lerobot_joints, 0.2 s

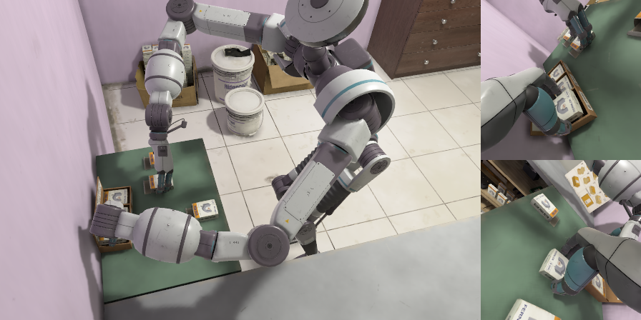R joints 120 42 -113 110 85 -29 -24, 673 -30 825, 23 -1 -97, 6 100 0, 62, tips 21 17 153, 30 100 155, 5 100 155. L joints 88 33 -51 71 90 -76 -77, 870 161 857, 25 -3 -97, 13 99 0, 62, tips 22 -15 153, 30 -97 155, 6 -98 155. Torso joints 417. Base. Camera 728 979 2036, -23 -63 -74, -95 31 3
{"right_j1.pos": 120.1, "right_j2.pos": 42.5, "right_j3.pos": -113.5, "right_j4.pos": 109.7, "right_j5.pos": 84.7, "right_j6.pos": -29.4, "right_j7.pos": -24.2, "right_grip.pos": 52, "right_thumb_x.pos": 21.5, "right_thumb_y.pos": 17.1, "right_thumb_z.pos": 153.2, "right_index_x.pos": 29.6, "right_index_y.pos": 99.9, "right_index_z.pos": 154.8, "right_middle_x.pos": 5.2, "right_middle_y.pos": 99.6, "right_middle_z.pos": 154.9, "left_j1.pos": 87.6, "left_j2.pos": 32.9, "left_j3.pos": -50.6, "left_j4.pos": 71.3, "left_j5.pos": 89.7, "left_j6.pos": -75.6, "left_j7.pos": -77.0, "left_grip.pos": 52, "left_thumb_x.pos": 21.9, "left_thumb_y.pos": -15.3, "left_thumb_z.pos": 153.4, "left_index_x.pos": 29.8, "left_index_y.pos": -97.5, "left_index_z.pos": 154.9, "left_middle_x.pos": 6.0, "left_middle_y.pos": -98.4, "left_middle_z.pos": 154.6, "t1.pos": 417.5, "forward.pos": 0.0, "left.pos": 0.0, "turn_left.pos": 0.0}

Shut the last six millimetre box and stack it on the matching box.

{"right_j1.pos": 120.1, "right_j2.pos": 42.5, "right_j3.pos": -113.5, "right_j4.pos": 109.7, "right_j5.pos": 84.8, "right_j6.pos": -29.4, "right_j7.pos": -24.3, "right_grip.pos": 40, "right_thumb_x.pos": 21.5, "right_thumb_y.pos": 29.5, "right_thumb_z.pos": 152.1, "right_index_x.pos": 30.0, "right_index_y.pos": 91.7, "right_index_z.pos": 154.4, "right_middle_x.pos": 5.4, "right_middle_y.pos": 93.4, "right_middle_z.pos": 154.2, "left_j1.pos": 87.6, "left_j2.pos": 32.8, "left_j3.pos": -50.6, "left_j4.pos": 71.2, "left_j5.pos": 89.6, "left_j6.pos": -75.5, "left_j7.pos": -77.0, "left_grip.pos": 51, "left_thumb_x.pos": 21.9, "left_thumb_y.pos": -14.3, "left_thumb_z.pos": 153.4, "left_index_x.pos": 30.8, "left_index_y.pos": -97.5, "left_index_z.pos": 154.9, "left_middle_x.pos": 6.0, "left_middle_y.pos": -98.4, "left_middle_z.pos": 153.6, "t1.pos": 417.5, "forward.pos": -0.1, "left.pos": -0.2, "turn_left.pos": 0.0}
